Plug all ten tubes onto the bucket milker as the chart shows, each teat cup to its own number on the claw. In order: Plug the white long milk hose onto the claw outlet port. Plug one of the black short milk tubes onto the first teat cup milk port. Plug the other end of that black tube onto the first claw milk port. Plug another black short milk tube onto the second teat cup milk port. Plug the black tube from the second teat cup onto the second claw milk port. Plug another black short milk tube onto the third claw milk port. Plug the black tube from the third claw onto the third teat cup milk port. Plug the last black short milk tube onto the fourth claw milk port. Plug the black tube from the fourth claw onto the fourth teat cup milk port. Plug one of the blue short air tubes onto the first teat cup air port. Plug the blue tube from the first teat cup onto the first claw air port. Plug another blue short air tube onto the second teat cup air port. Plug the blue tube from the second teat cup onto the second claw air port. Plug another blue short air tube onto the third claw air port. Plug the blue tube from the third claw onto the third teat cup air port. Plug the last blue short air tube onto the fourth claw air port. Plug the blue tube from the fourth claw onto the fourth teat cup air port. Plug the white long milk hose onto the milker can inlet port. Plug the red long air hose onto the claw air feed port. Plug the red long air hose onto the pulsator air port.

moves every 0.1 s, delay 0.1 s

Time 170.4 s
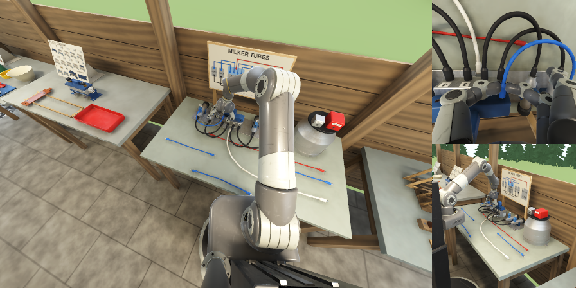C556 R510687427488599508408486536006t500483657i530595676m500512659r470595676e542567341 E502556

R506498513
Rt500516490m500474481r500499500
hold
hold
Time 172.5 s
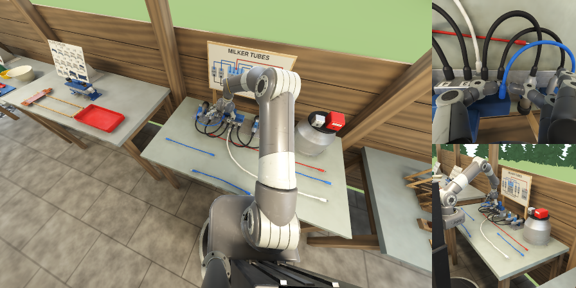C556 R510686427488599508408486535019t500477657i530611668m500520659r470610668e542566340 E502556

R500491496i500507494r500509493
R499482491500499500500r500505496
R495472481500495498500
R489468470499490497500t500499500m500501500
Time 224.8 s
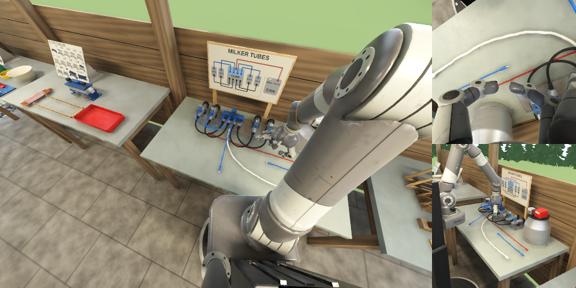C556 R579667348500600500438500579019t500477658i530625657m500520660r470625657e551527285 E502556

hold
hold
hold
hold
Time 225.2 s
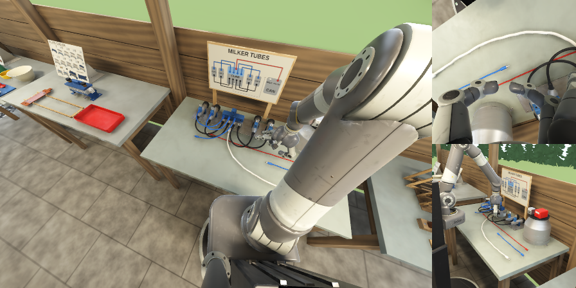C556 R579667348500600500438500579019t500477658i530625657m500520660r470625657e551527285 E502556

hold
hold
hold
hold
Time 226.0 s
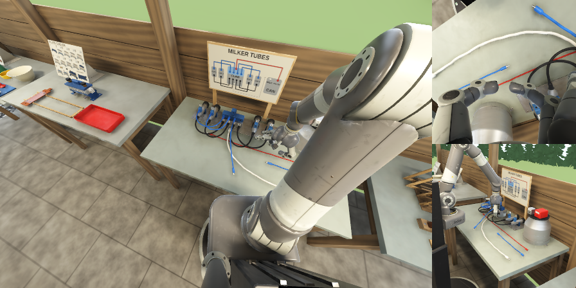C556 R579667348500600500438500579019t500477658i530625657m500520660r470625657e551527285 E502556

hold
hold
hold
hold
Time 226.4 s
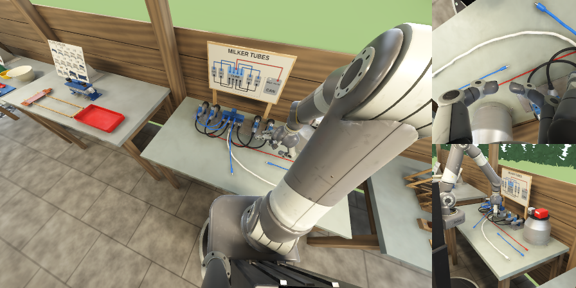C556 R579667348500600500438500579019t500477658i530625657m500520660r470625657e551527285 E502556

hold
hold
hold
hold
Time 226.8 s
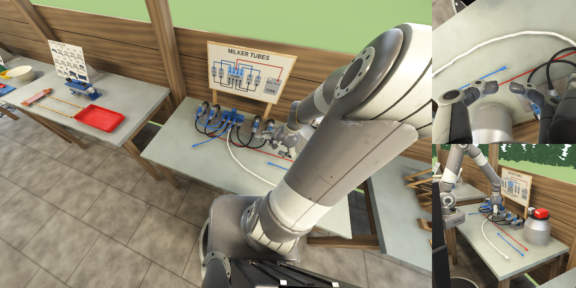C556 R579667348500600500438500579019t500477658i530625657m500520660r470625657e551527285 E502556

hold
hold
hold
hold
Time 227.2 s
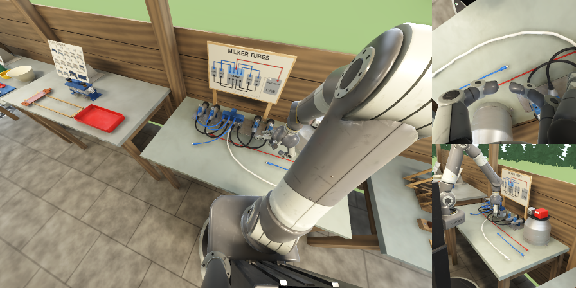C556 R579667348500600500438500579019t500477658i530625657m500520660r470625657e551527285 E502556

hold
hold
hold
hold
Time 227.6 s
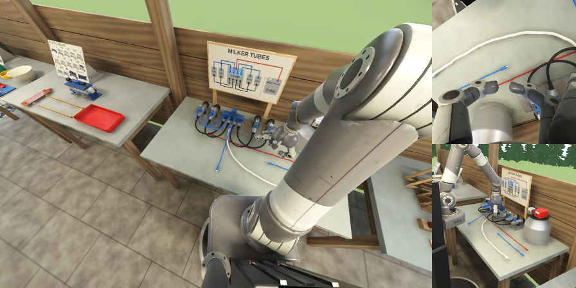C556 R579667348500600500438500579019t500477658i530625657m500520660r470625657e551527285 E502556

hold
hold
hold
hold
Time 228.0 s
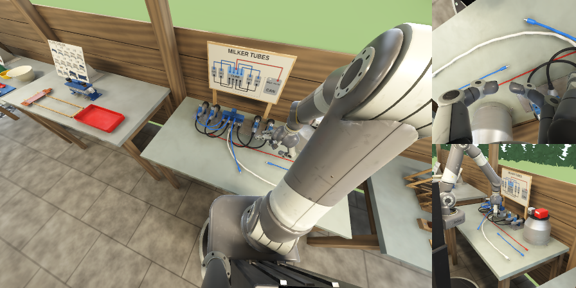C556 R579667348500600500438500579019t500477658i530625657m500520660r470625657e551527285 E502556

hold
hold
hold
hold
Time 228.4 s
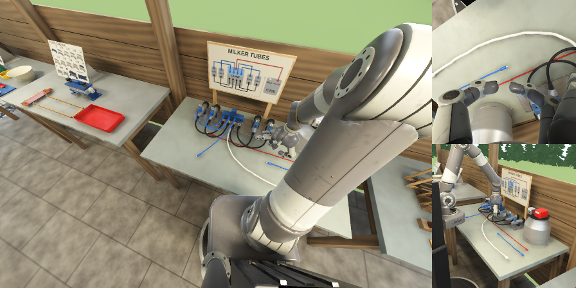C556 R579667348500600500438500579019t500477658i530625657m500520660r470625657e551527285 E502556

hold
hold
hold
hold
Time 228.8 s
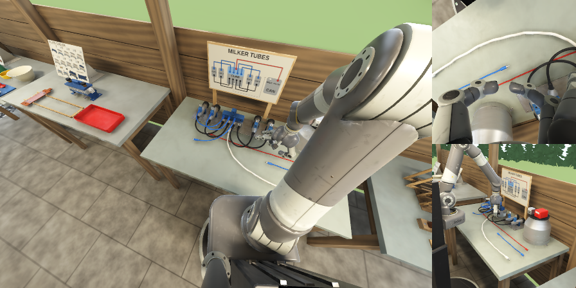C556 R579667348500600500438500579019t500477658i530625657m500520660r470625657e551527285 E502556

hold
hold
hold
hold
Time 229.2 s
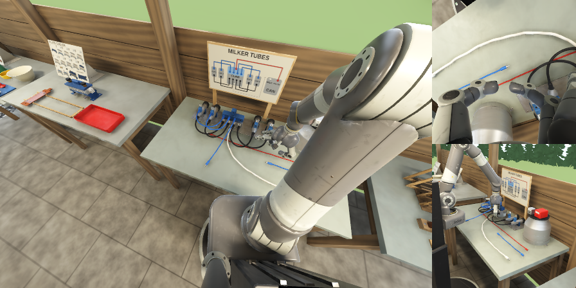C556 R579667348500600500438500579019t500477658i530625657m500520660r470625657e551527285 E502556

hold
hold
hold
hold
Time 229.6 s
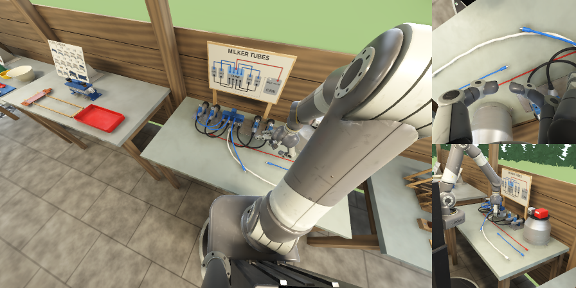C556 R579667348500600500438500579019t500477658i530625657m500520660r470625657e551527285 E502556

hold
hold
hold
hold
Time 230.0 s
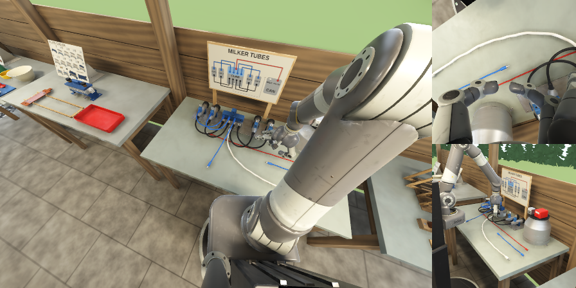C556 R579667348500600500438500579019t500477658i530625657m500520660r470625657e551527285 E502556

hold
hold
hold
hold
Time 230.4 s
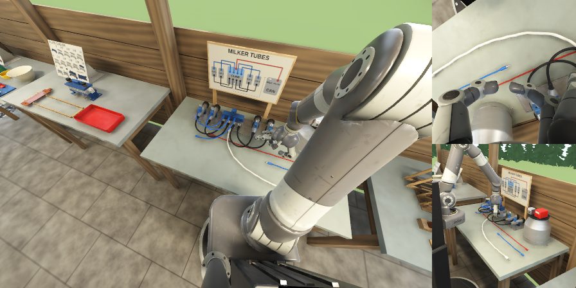C556 R579667348500600500438500579019t500477658i530625657m500520660r470625657e551527285 E502556

hold
hold
hold
hold
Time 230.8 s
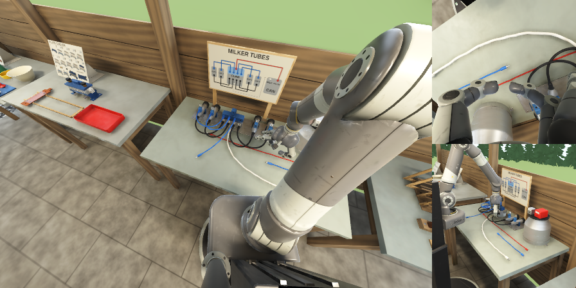C556 R579667348500600500438500579019t500477658i530625657m500520660r470625657e551527285 E502556

hold
hold
hold
hold
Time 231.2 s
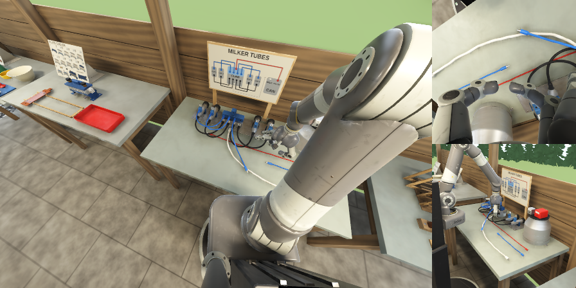C556 R579667348500600500438500579019t500477658i530625657m500520660r470625657e551527285 E502556

hold
hold
hold
hold
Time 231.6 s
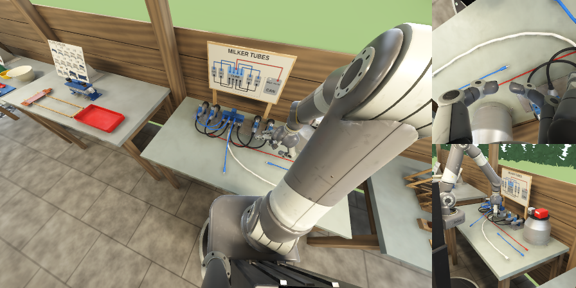C556 R579667348500600500438500579019t500477658i530625657m500520660r470625657e551527285 E502556

hold
hold
hold
hold
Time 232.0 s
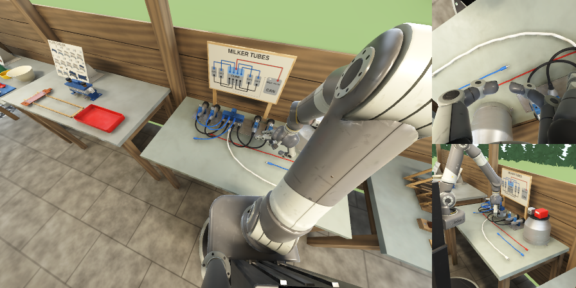C556 R579667348500600500438500579019t500477658i530625657m500520660r470625657e551527285 E502556

hold
hold
hold
hold
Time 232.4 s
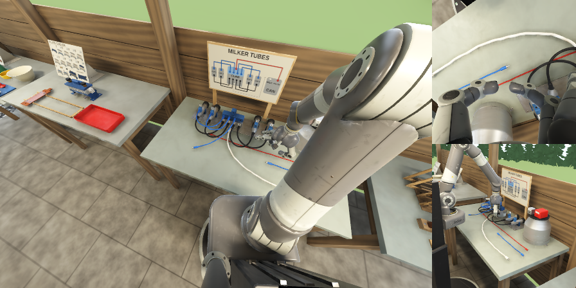C556 R579667348500600500438500579019t500477658i530625657m500520660r470625657e551527285 E502556

hold
hold
hold
hold
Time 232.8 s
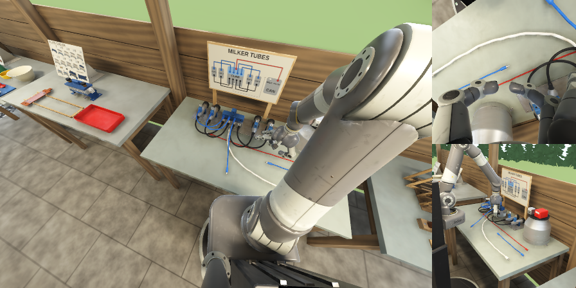C556 R579667348500600500438500579019t500477658i530625657m500520660r470625657e551527285 E502556

hold
hold
hold
hold
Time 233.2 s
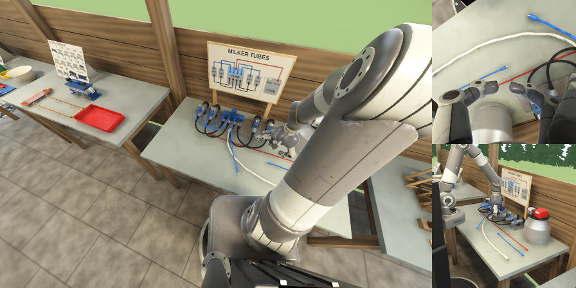C556 R579667348500600500438500579019t500477658i530625657m500520660r470625657e551527285 E502556

hold
hold
hold
hold
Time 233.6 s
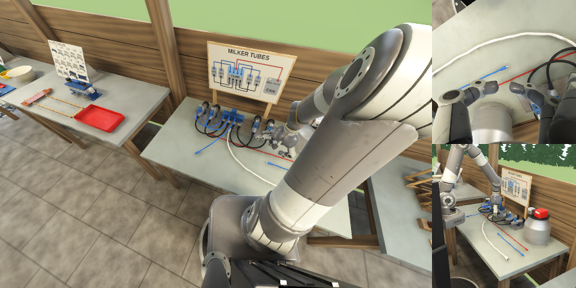C556 R579667348500600500438500579019t500477658i530625657m500520660r470625657e551527285 E502556

hold
hold
hold
hold
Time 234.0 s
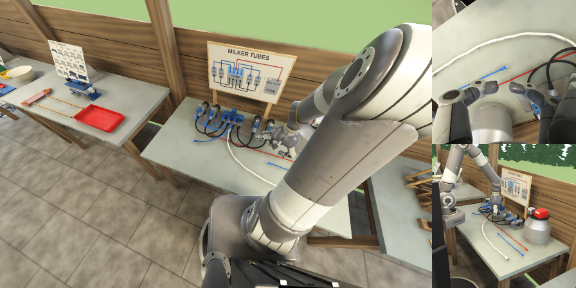C556 R579667348500600500438500579019t500477658i530625657m500520660r470625657e551527285 E502556

hold
hold
hold
hold
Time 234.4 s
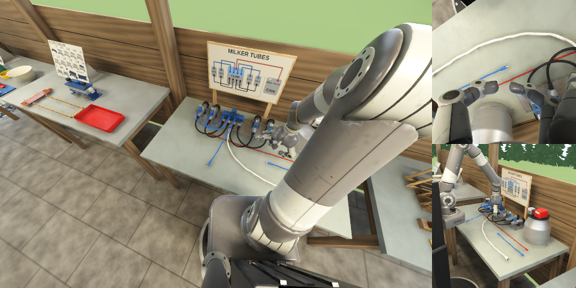C556 R579667348500600500438500579019t500477658i530625657m500520660r470625657e551527285 E502556

hold
hold
hold
hold
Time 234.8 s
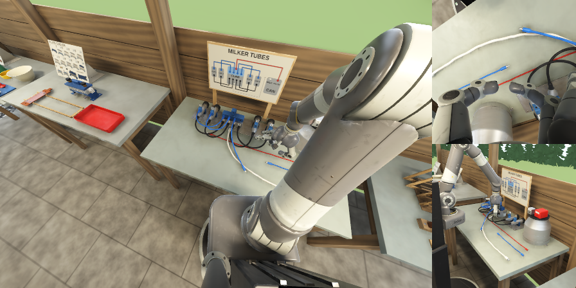C556 R579667348500600500438500579019t500477658i530625657m500520660r470625657e551527285 E502556

hold
hold
hold
hold
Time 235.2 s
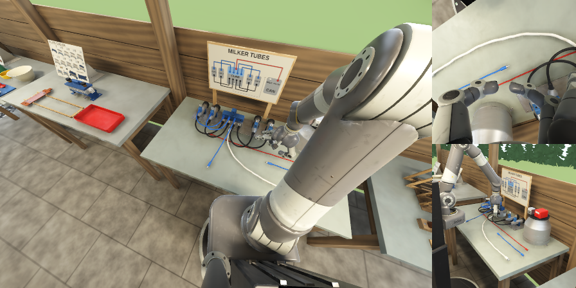C556 R579667348500600500438500579019t500477658i530625657m500520660r470625657e551527285 E502556

hold
hold
hold
hold
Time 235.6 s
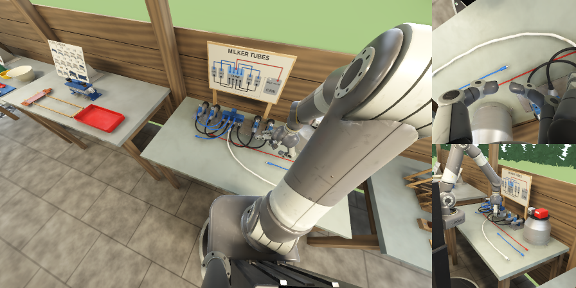C556 R579667348500600500438500579019t500477658i530625657m500520660r470625657e551527285 E502556

hold
hold
hold
hold
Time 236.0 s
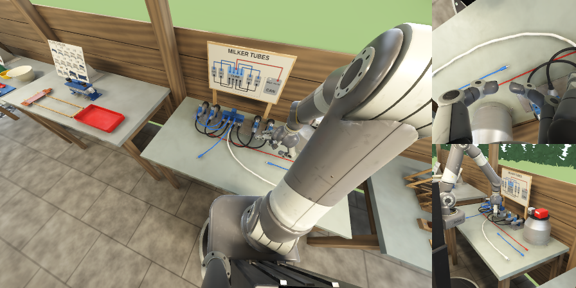C556 R579667348500600500438500579019t500477658i530625657m500520660r470625657e551527285 E502556

hold
hold
hold
hold
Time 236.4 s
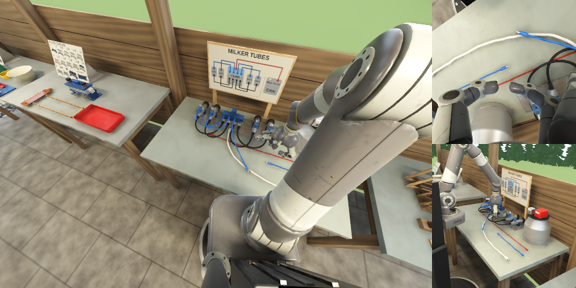C556 R579667348500600500438500579019t500477658i530625657m500520660r470625657e551527285 E502556

hold
hold
hold
hold
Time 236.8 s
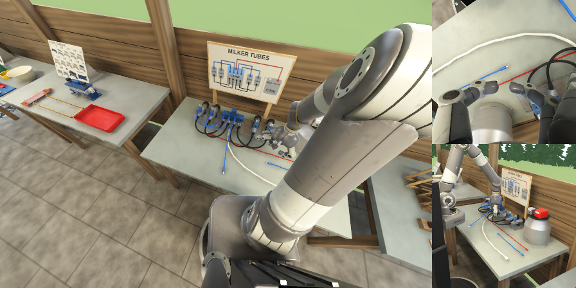C556 R579667348500600500438500579019t500477658i530625657m500520660r470625657e551527285 E502556

hold
hold
hold
hold
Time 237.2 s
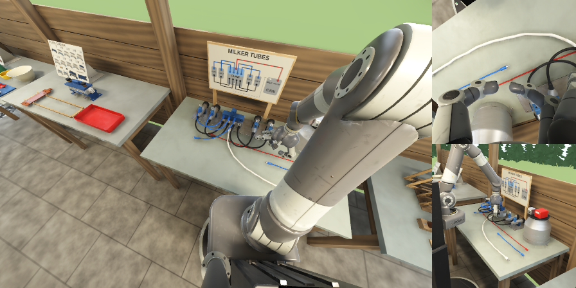C556 R579667348500600500438500579019t500477658i530625657m500520660r470625657e551527285 E502556

hold
hold
hold
hold
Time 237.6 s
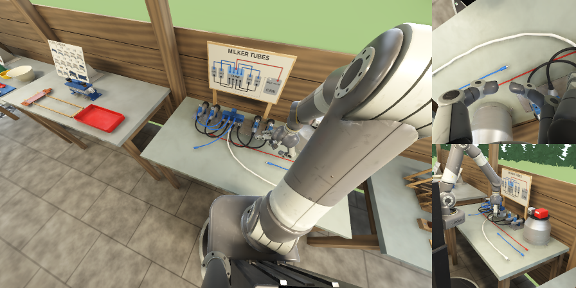C556 R579667348500600500438500579019t500477658i530625657m500520660r470625657e551527285 E502556

hold
hold
hold
hold
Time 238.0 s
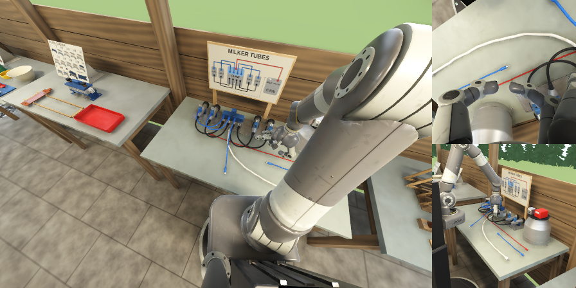C556 R579667348500600500438500579019t500477658i530625657m500520660r470625657e551527285 E502556

hold
hold
hold
hold
